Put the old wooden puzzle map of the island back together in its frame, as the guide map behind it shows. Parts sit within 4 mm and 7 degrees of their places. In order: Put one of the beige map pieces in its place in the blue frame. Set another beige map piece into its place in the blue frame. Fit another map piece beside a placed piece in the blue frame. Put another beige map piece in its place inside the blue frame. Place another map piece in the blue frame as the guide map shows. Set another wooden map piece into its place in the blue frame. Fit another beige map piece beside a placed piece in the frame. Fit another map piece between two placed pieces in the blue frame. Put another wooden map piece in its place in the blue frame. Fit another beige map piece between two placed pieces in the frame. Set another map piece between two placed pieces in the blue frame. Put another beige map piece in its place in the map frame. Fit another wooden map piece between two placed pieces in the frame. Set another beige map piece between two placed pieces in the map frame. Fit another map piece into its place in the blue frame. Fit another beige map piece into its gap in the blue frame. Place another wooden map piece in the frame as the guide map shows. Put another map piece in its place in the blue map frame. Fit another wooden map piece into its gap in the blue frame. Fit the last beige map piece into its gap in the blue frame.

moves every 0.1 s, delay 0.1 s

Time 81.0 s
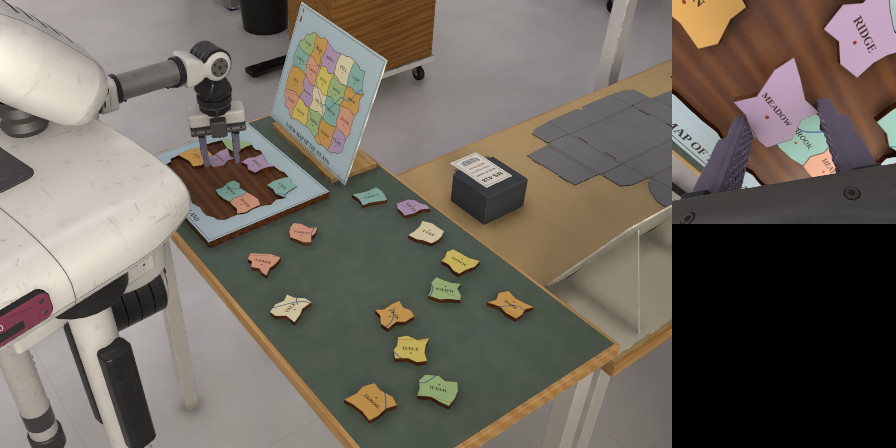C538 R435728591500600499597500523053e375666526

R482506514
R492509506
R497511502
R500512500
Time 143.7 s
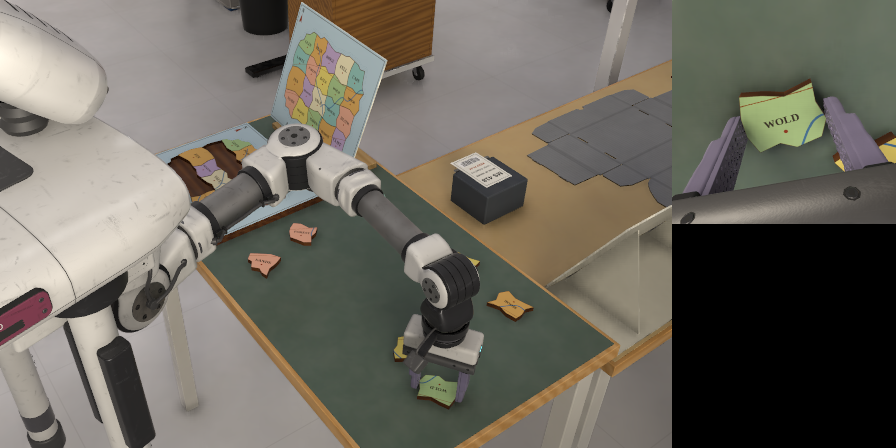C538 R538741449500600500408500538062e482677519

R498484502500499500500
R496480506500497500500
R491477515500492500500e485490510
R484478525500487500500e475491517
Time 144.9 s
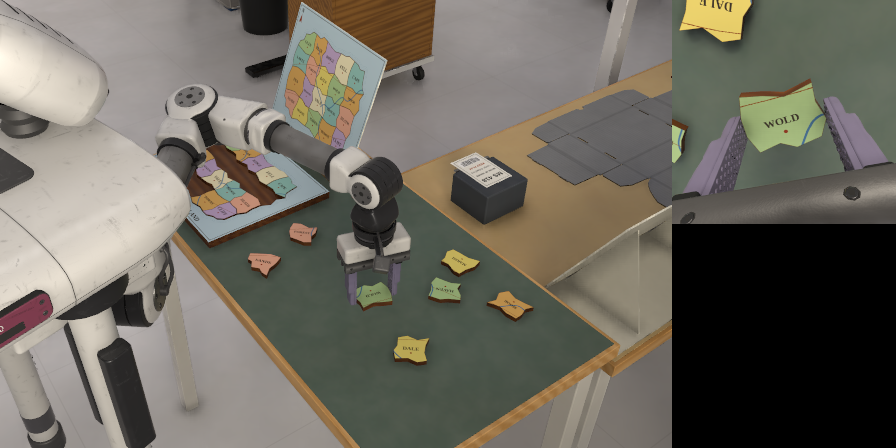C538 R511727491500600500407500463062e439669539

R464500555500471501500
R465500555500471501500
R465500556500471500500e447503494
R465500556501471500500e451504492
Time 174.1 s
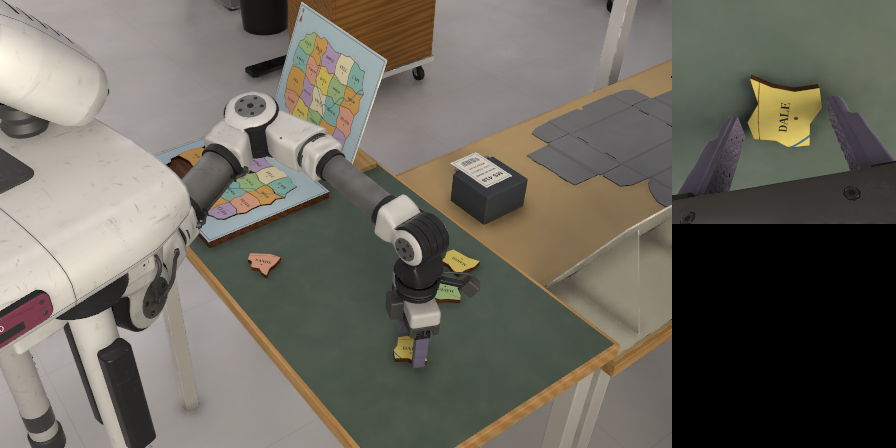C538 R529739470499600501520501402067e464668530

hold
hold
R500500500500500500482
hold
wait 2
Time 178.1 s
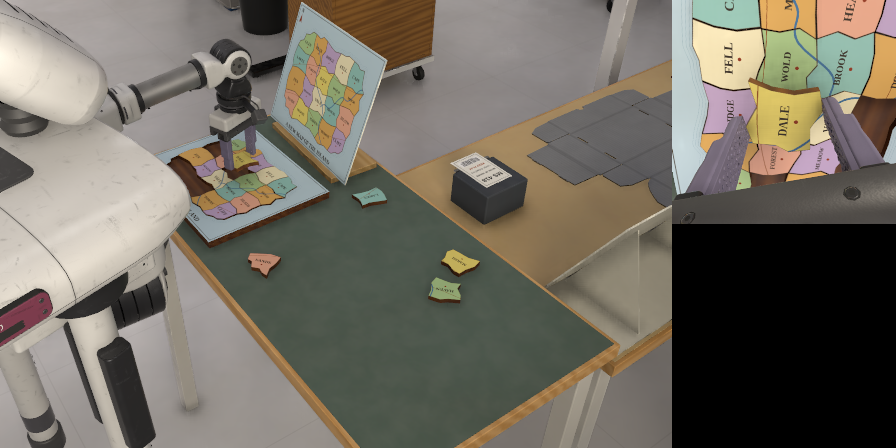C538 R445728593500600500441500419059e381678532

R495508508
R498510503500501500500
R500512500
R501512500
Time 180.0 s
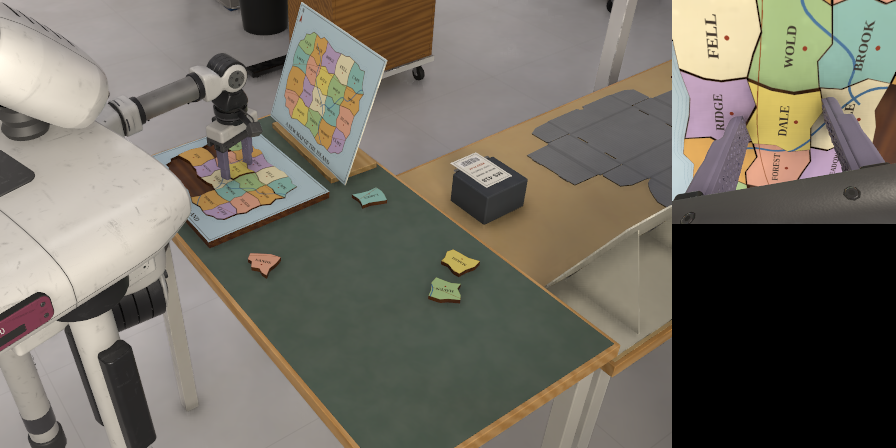C538 R443737597500600500440500420059e381683532

hold
hold
R500500500500500500510
R500500500500500500507
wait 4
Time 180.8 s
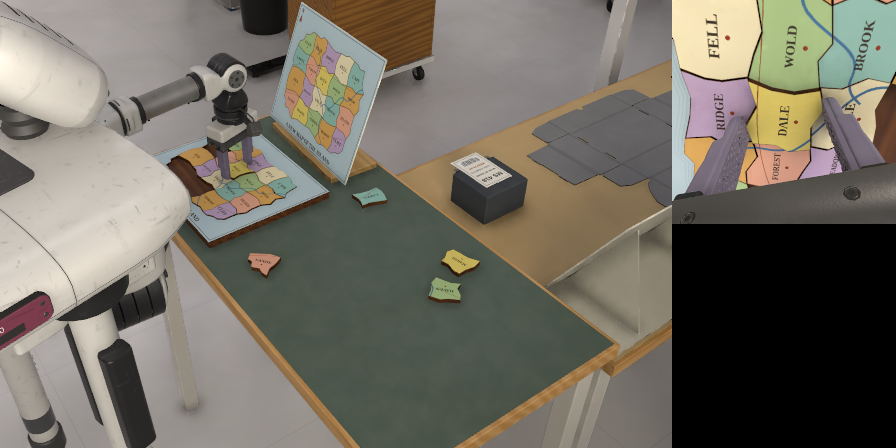C538 R443737597500600500440500420060e381683532

hold
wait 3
R500497500
R500493500
R502488498500501500500
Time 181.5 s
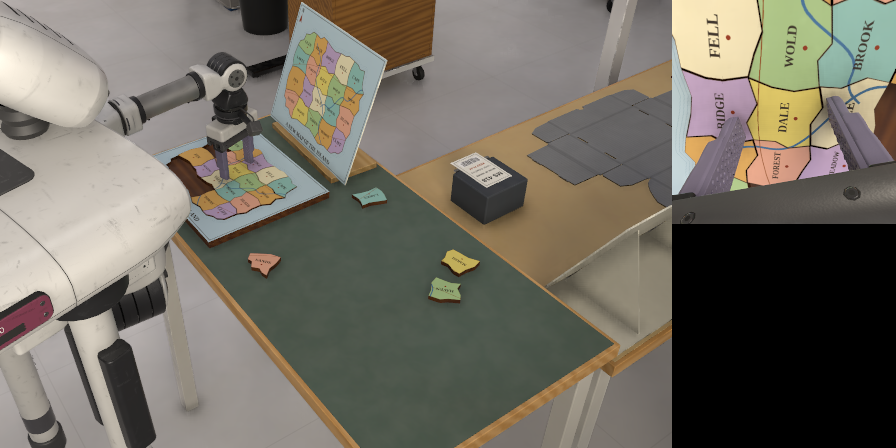C538 R443736597500600500440500420066e381683532

R506485496500502500500
R515485490500506500500
R526488484500511500505
R539494476500516500500
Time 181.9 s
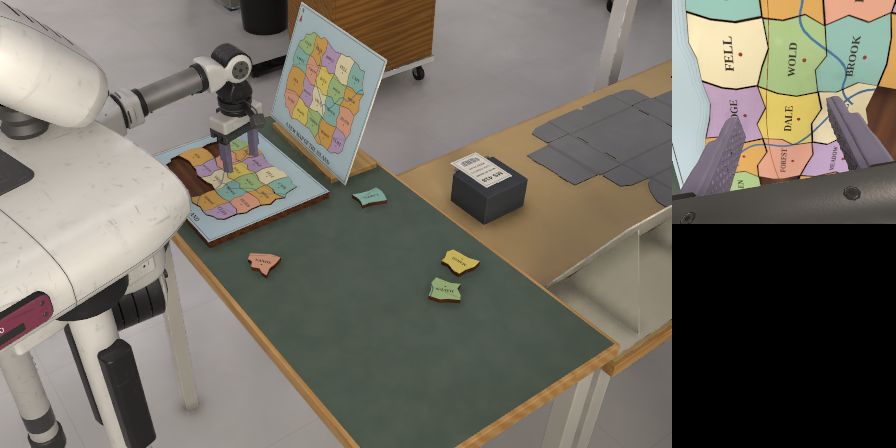C538 R448731594500600500435500424066e382680533

R548498470500519500500
R553500466500522500500
R556500464500523500500
R557500464500524500500
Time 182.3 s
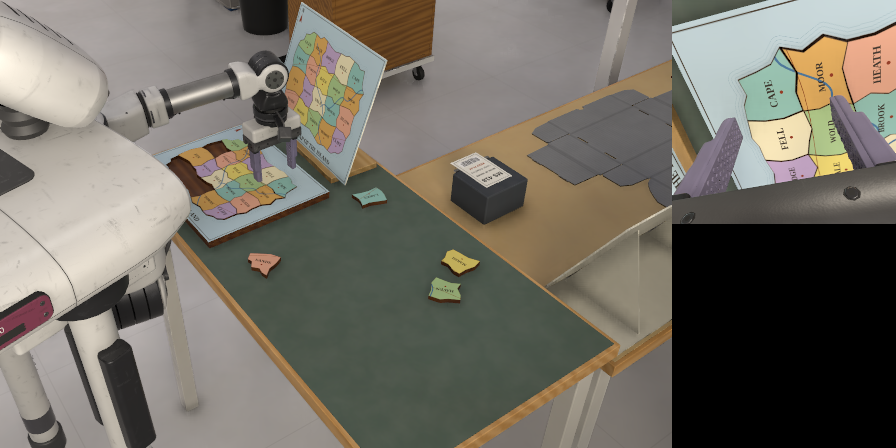C538 R468729581500600500416500446071e389679536

R557500464500524500500
R557500464499523500500
R557500464499523500500
R557500464500523500500
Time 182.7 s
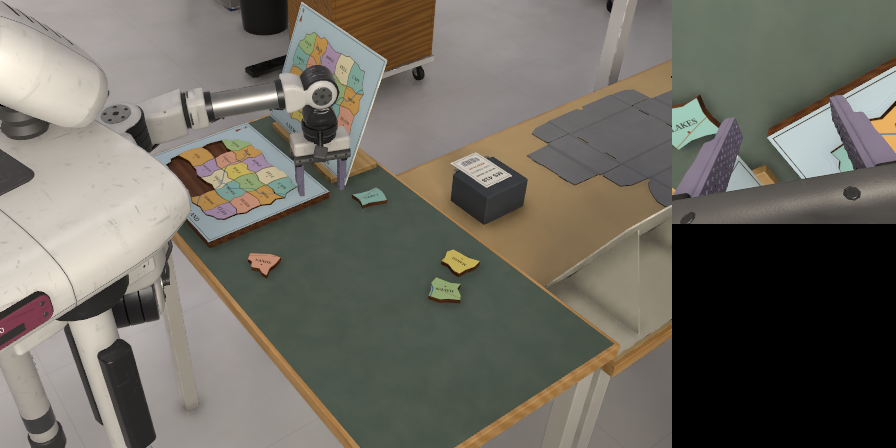C538 R493729566499600500402499478071e405678540

R557500464500524499500
R557500464500524499500
R557501464500523500500e552503498
R557500464500523500500e555505495
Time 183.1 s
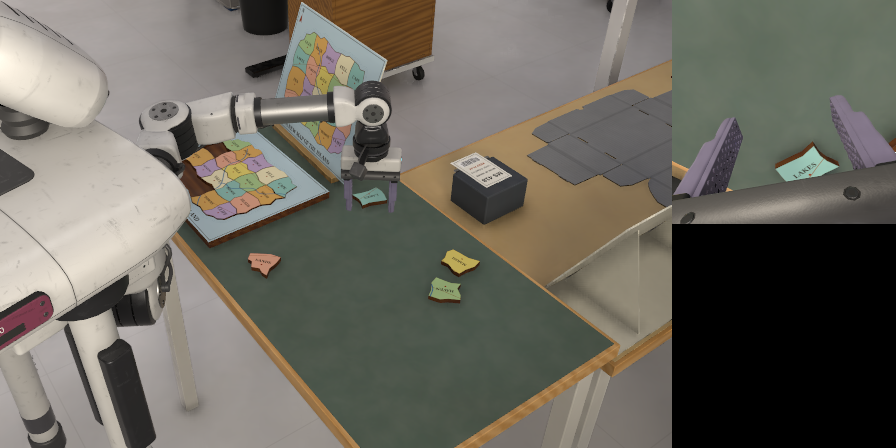C538 R517729550500600500401500513071e425678542

R557500464500523500500e554504491
R555503465500523500500e554502487
R553507466500522500500
R546510470500519500500
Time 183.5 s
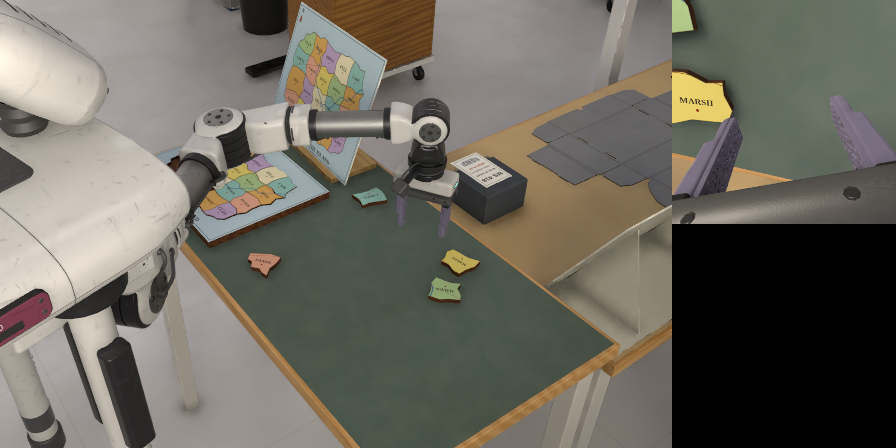C538 R541730535499600500411499546071e449679538

R537511476500515499500
R525512485500510499500
R514512492500506499500
R506510497
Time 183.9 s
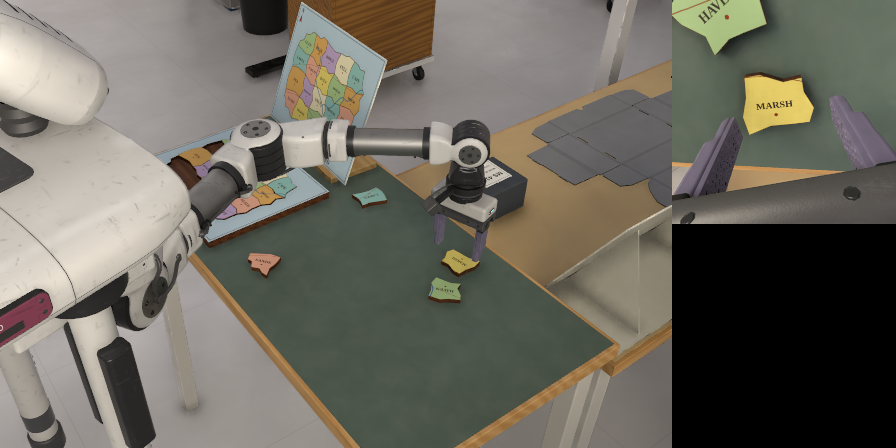C538 R555735526499600500422499562071e465681531

R501506499
R500503500
hold
hold
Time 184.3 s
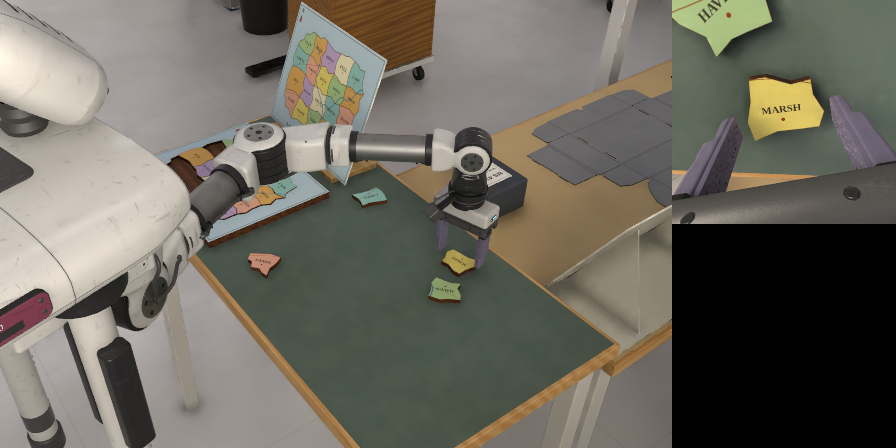C538 R556738526500600500423500563071e466683531

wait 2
R500500500
R500501500
R500503500500499500500
R500505500
R500506500
R500506500
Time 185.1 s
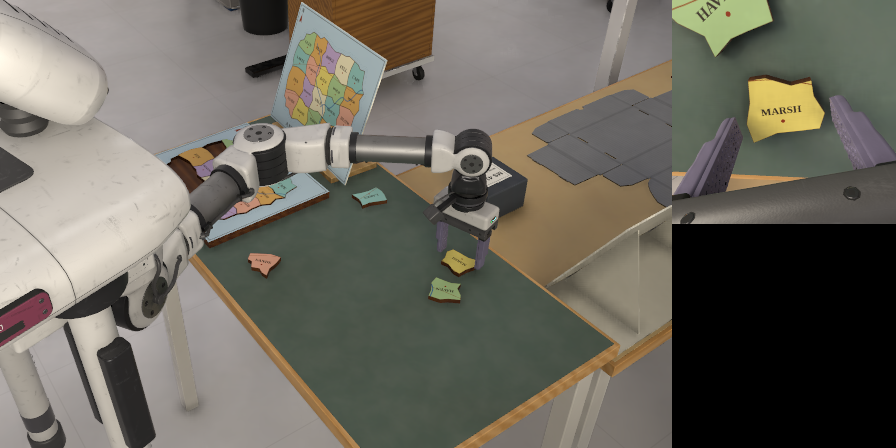C538 R556739526500600500422500563071e466684531

R500505500
R500504500
R500503500
hold
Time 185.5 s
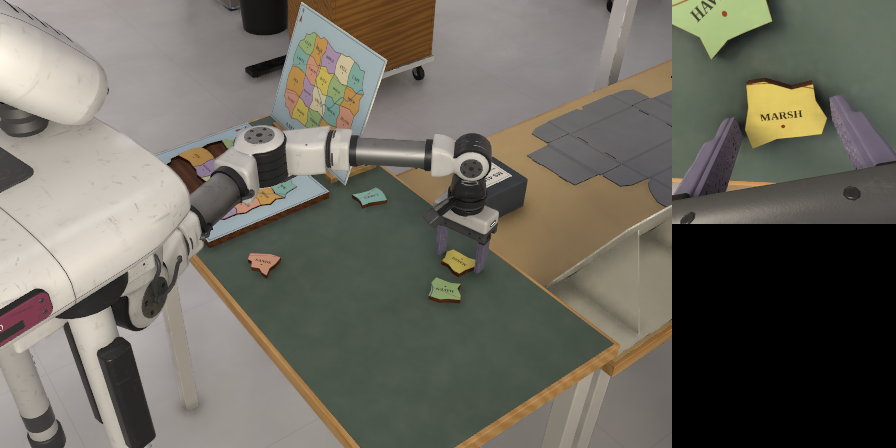C538 R556741526500600500422500563071e466685531

hold
R500500500500500500482
hold
hold
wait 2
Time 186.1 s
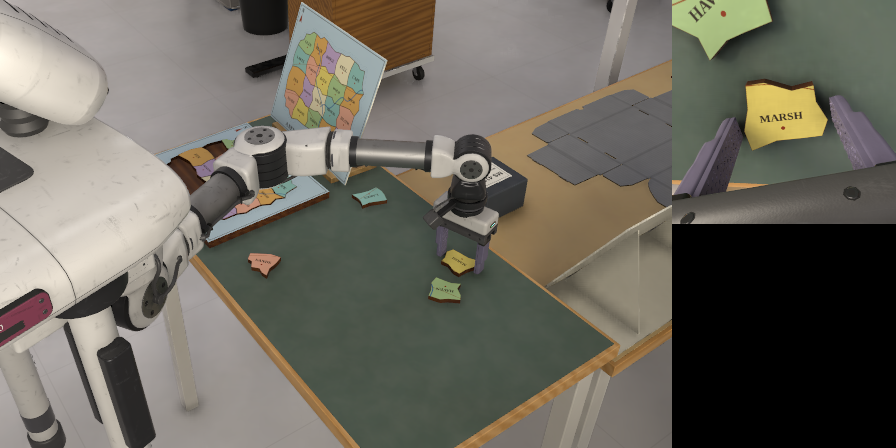C538 R556741526500600500422500563065e466685531

hold
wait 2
R500496500
R499490500
R498484501500499500500
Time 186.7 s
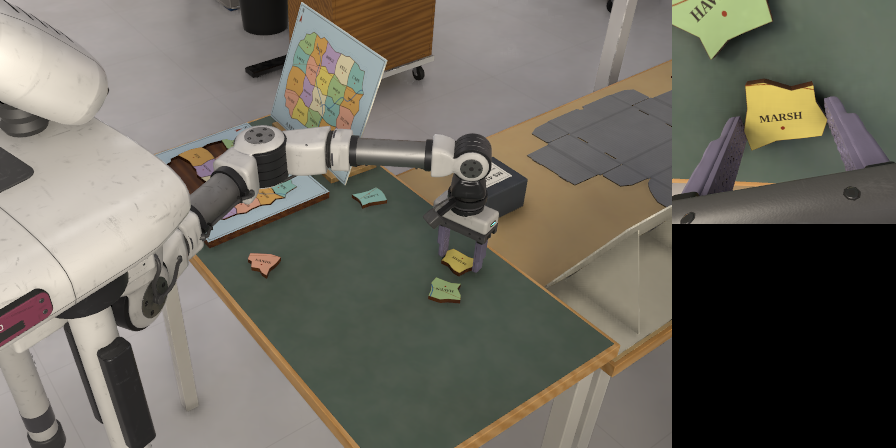C538 R556740526500600500422500563063e466685531

R494479503500496500500
R485477508500491500500
R474478512500485501500
R461483518500477501500
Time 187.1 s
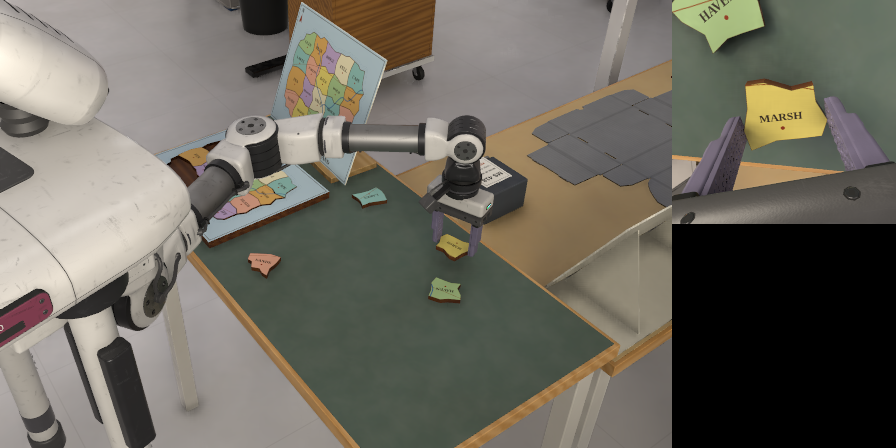C538 R551732528500600500416500555063e463680532

R452489522500471500500
R446495526499467500500
R444498527499466500500
R443500527500465500500
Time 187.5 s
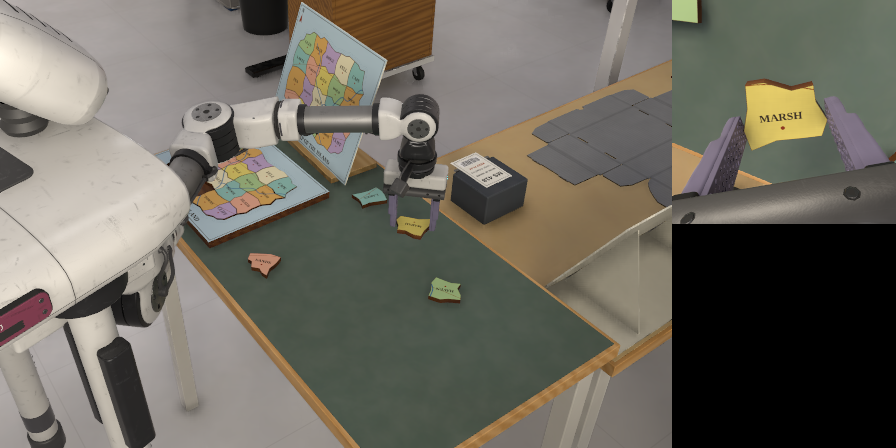C538 R531727538500600500401500514063e444677539

R443500527500465500500
R443500527500465501500e446503502
R443500527499466501500e447502498
R443501527499466500500
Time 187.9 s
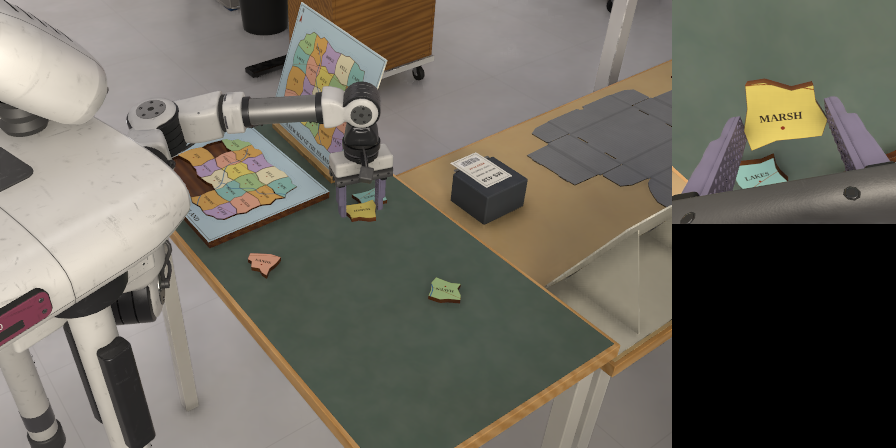C538 R506727549500600500407500464063e420677542

R442500527500465500500
R443499526500465501500
R443500526500465501500
R443501527500466501500
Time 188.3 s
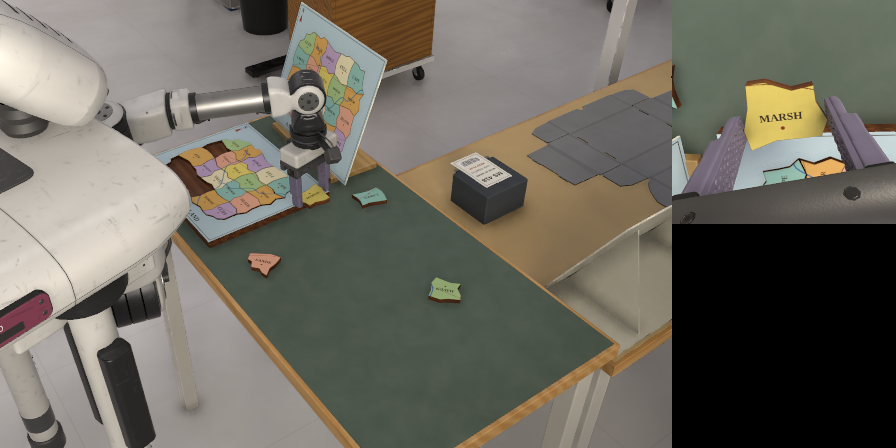C538 R482727560500600500437500422063e398676538

R443500527500466500500
R443500527500465500500
R443500527500465500500
R443500527500466501500
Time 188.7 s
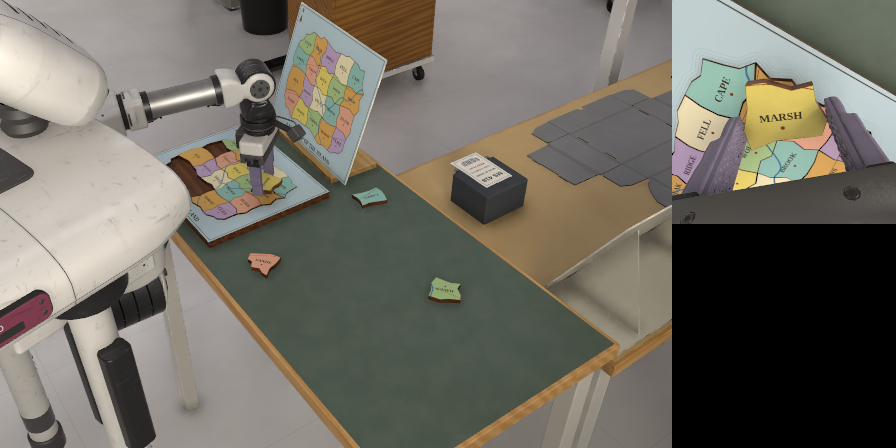C538 R457728572500600500484500401063e380676531

R443500527500466501500e474501483
R443500527500466501500e477502484
R445500526501466500500
R450500524501470500500
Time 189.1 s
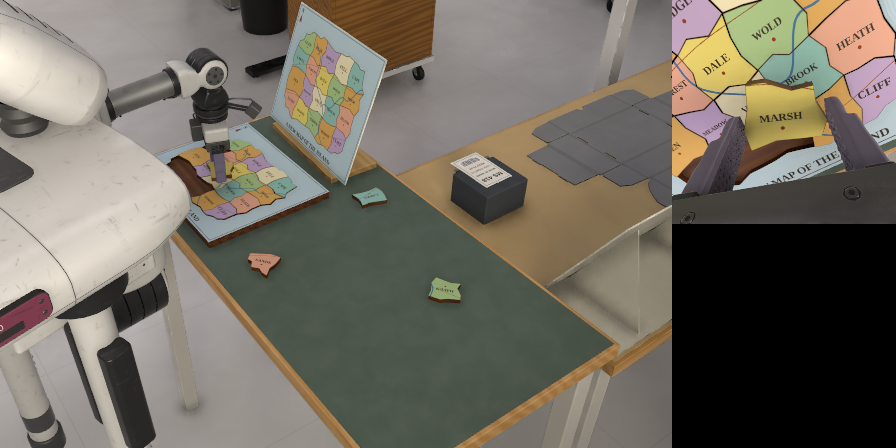C538 R433727583499600499534500406063e368676524

R457500520500475500500
R469502515500482501500
R481506509500488501500
R491509504500494501500
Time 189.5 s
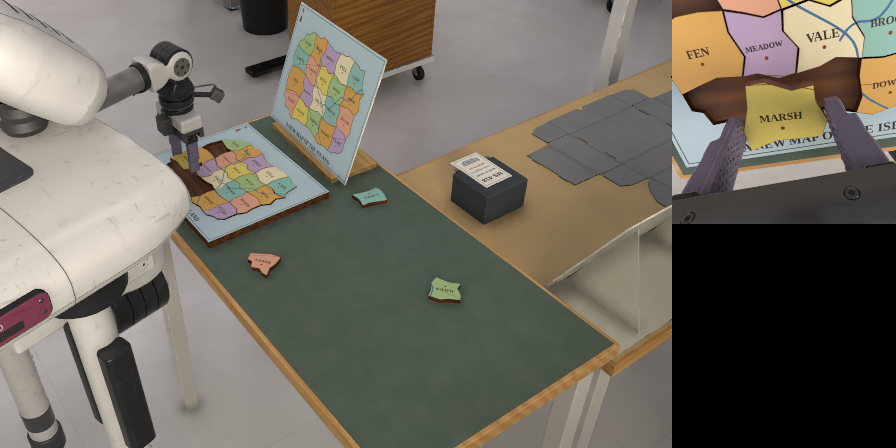C538 R417728591499600500563500422063e363676520

R497512502
R500513501
R501512500
R500509500
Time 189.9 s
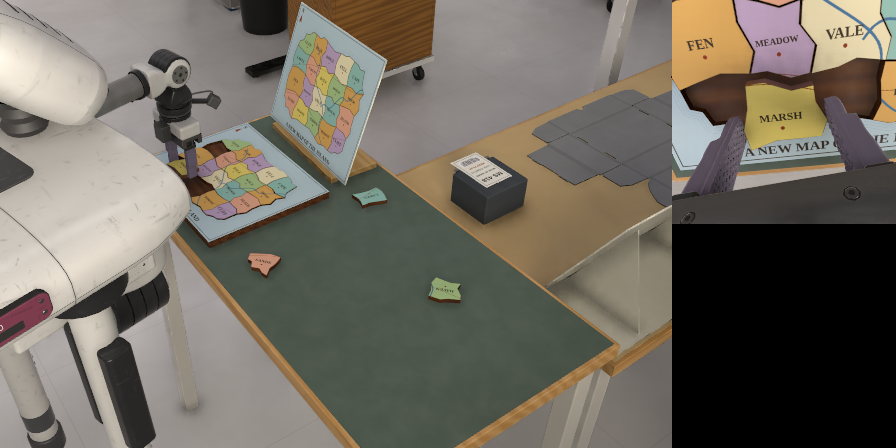C538 R416733591499600499566500425063e363678520

R500506500
R500504500
hold
hold
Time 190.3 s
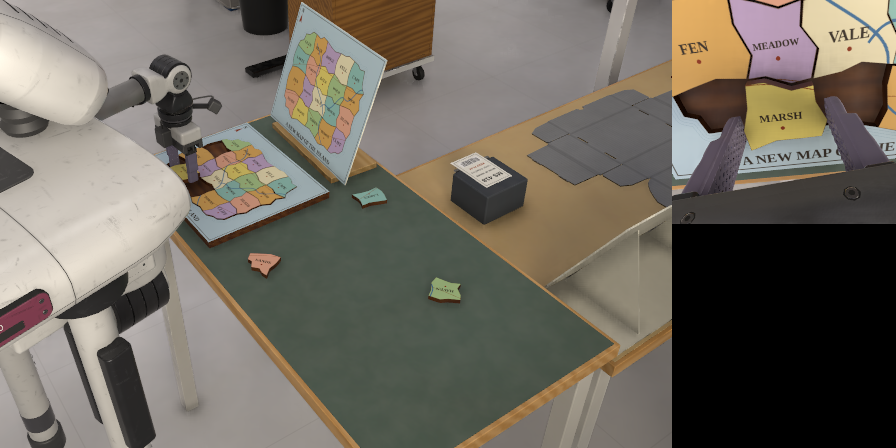C538 R416736591499600499565501424063e363679520

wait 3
R500501500500499500500
R499503500
R499505500
R500505500
R501505500
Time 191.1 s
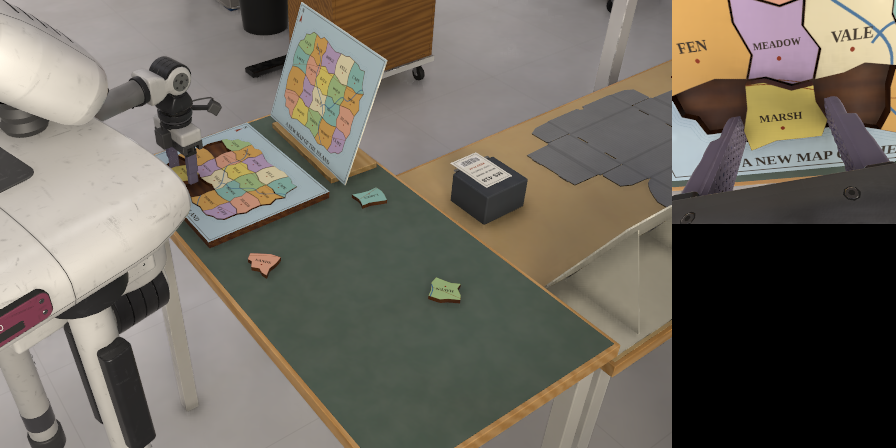C538 R415737591499600499566501425063e363680520

R500504500
R500503500
hold
hold
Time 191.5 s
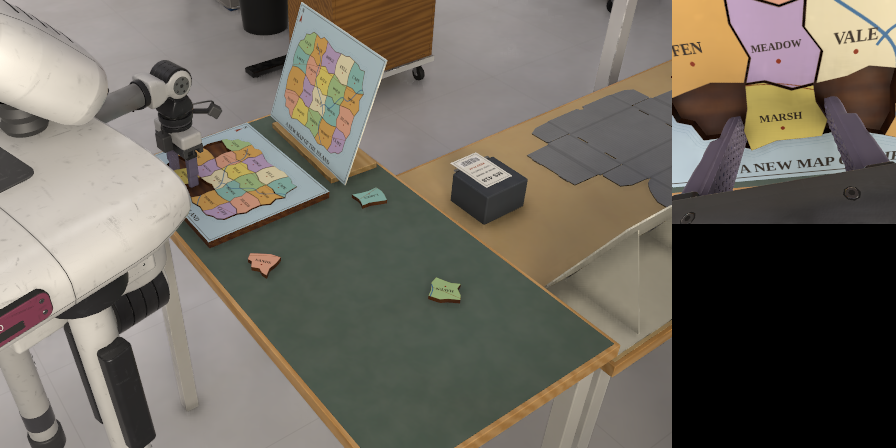C538 R415739591499600499566500425063e363680520

R500500500
hold
hold
R500500500500500500510
R500500500500500500507
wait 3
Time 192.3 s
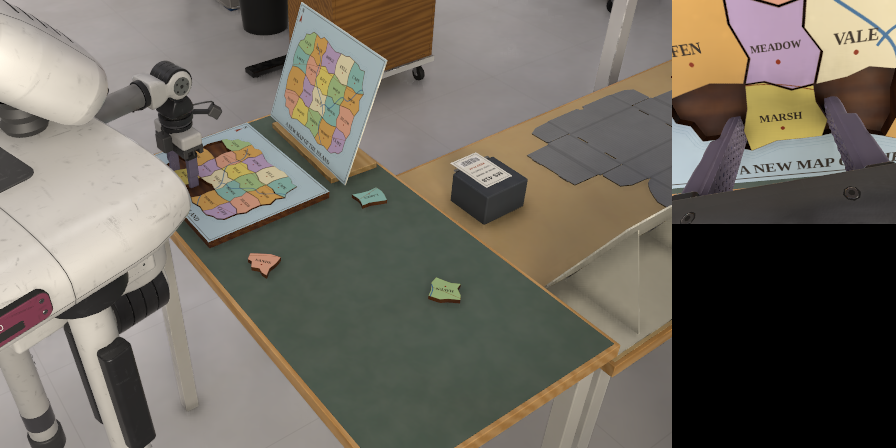C538 R415739591499600499566500425070e363681520

hold
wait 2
R500496500
R500492499
R501488498
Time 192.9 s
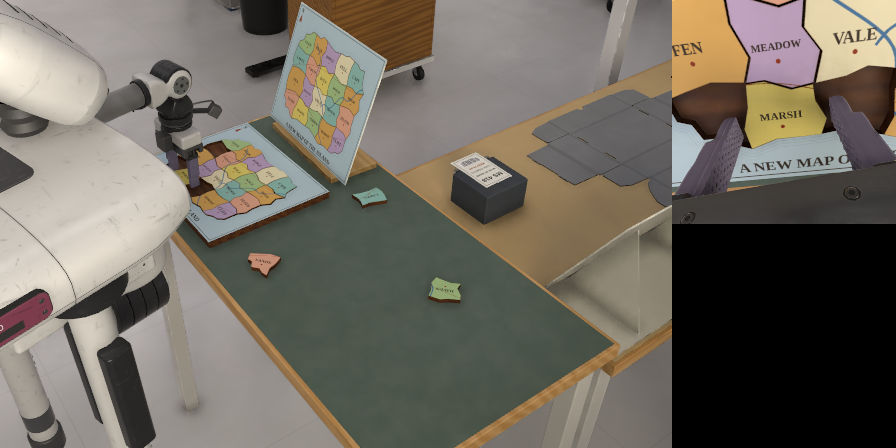C538 R415738591499600499566501425070e363680520

R504486495500499499500
R509486487500498500500
R515488478500498500495
R524492467500497500500
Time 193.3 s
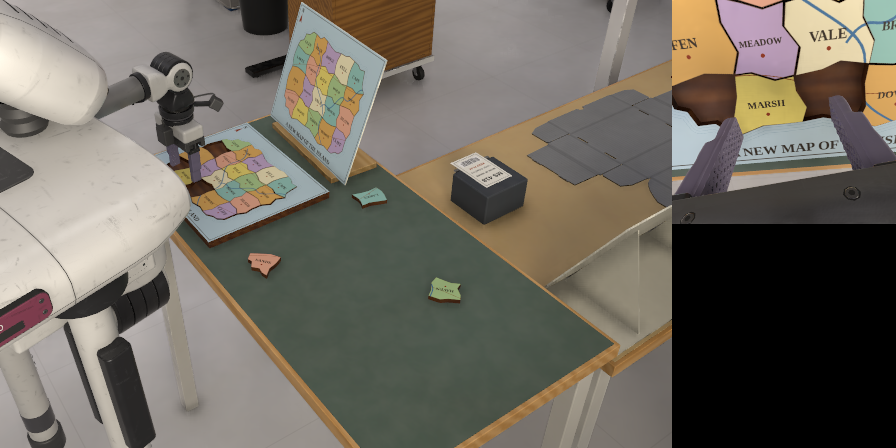C538 R418732587499600500567501426070e362677519

R530497459500496500500
R533500454500496500500
R534501452499496499500e498500498
R535500451499496499500e501500501
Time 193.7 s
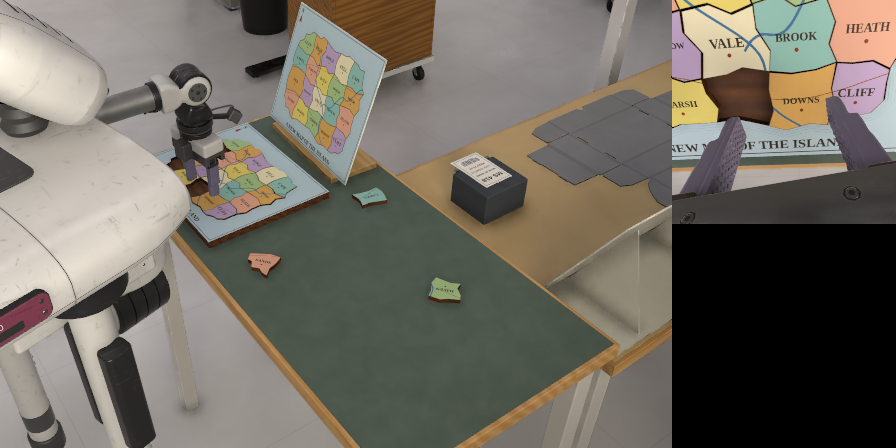C538 R431731570499600501571501430065e360675516

R535500451499495500500e504499504
R535500451499495500500e509494507
R536501451499496500500e512494510
R535502452500496499500
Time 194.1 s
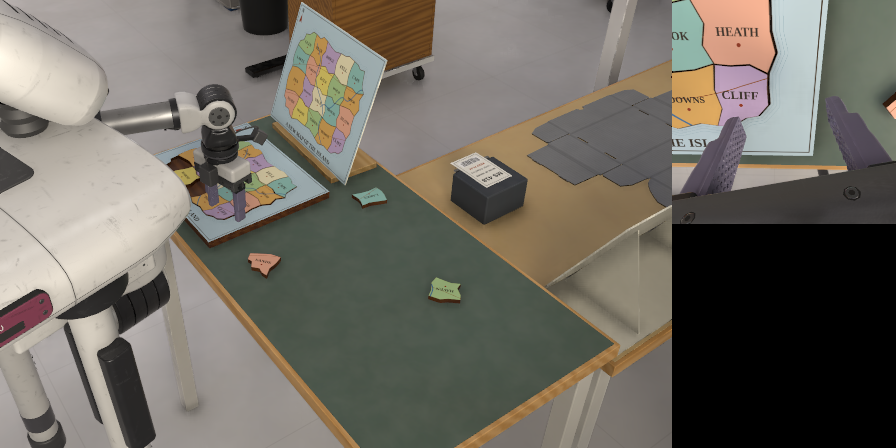C538 R445731549499600500576501435065e361674518

R533504454500496499500
R528507460499496500500
R523510468499497500500
R515511479
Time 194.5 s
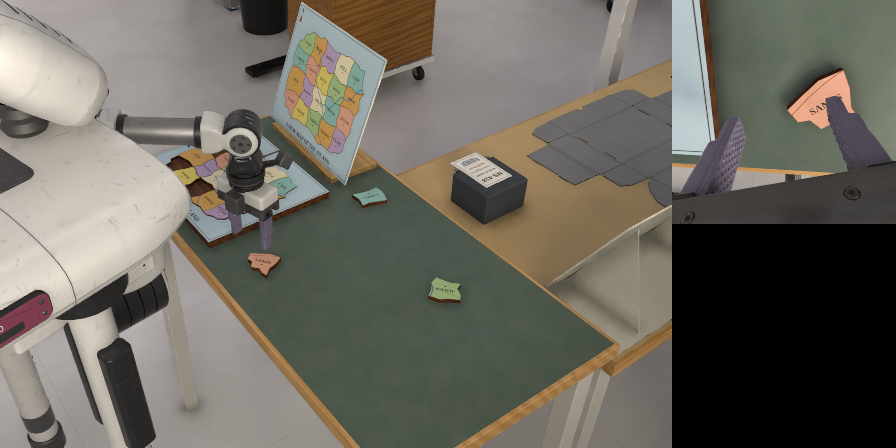C538 R459733531499600500580501439065e369671523

R509510488500499499500
R504508495
R501506498
hold
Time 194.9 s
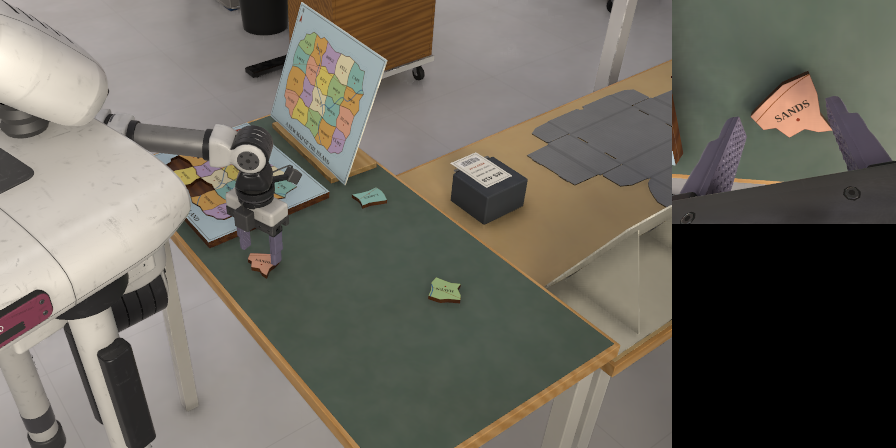C538 R462737526500600500580501441065e373672526

hold
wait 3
R500501501
R500502501500499500500
R500503500
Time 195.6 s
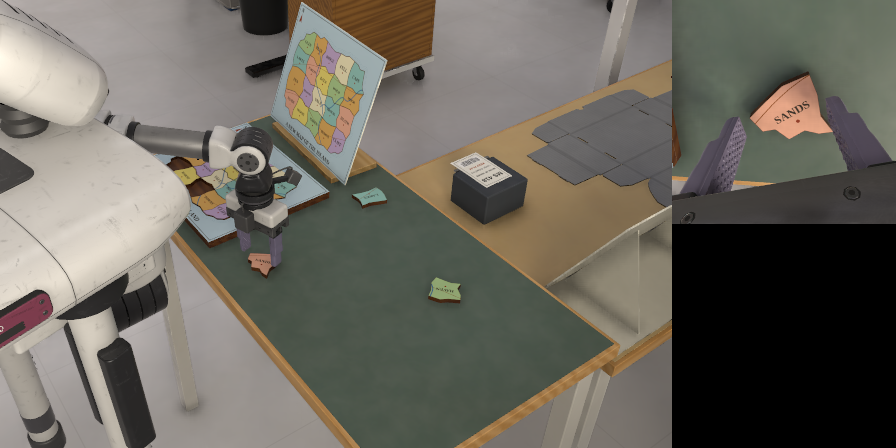C538 R462737526500600500580500440065e372672526

R500503500
R500504500
R500505500
R500505500
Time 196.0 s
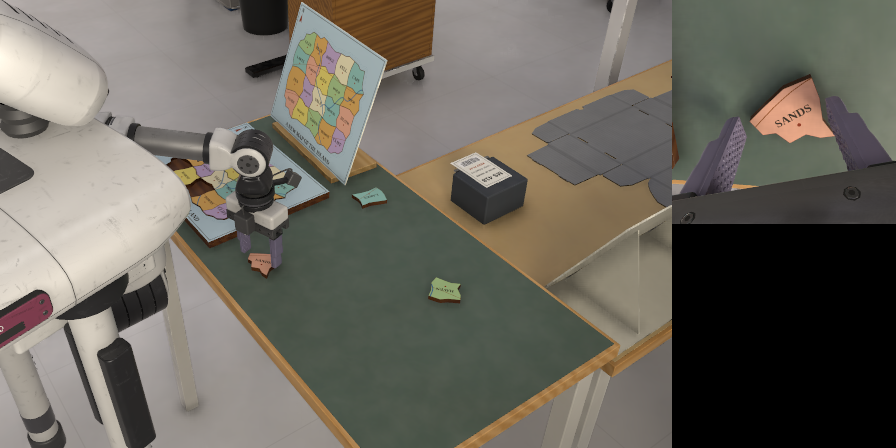C538 R462739527500600500581500441065e373673526

R500503500
R500502500
hold
R500501500500500500482
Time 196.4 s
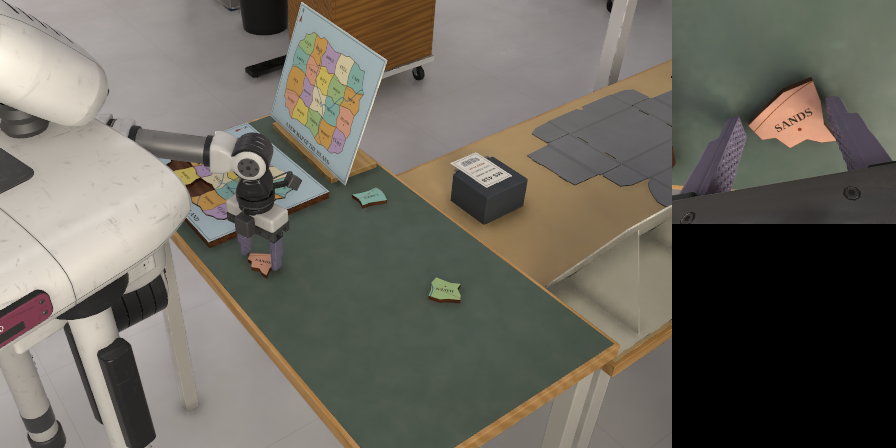C538 R462740527500600500581500441065e373674526

R500500500
hold
hold
hold
